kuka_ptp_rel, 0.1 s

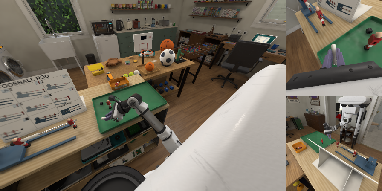R joints 98 49 -76 130 -87 80 -32, 635 -67 63, 43 67 -61, 84 -55 0, 13. Torso joints 620. Base. Camera 237 -49 557, 59 -43 -68, -59 -81 0

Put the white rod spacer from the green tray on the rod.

PTP_REL {A1 -5.13, A2 2.13, A3 1.88, A4 -3.30, A5 3.10, A6 0.68, A7 -2.57}
GRIP(0.0)
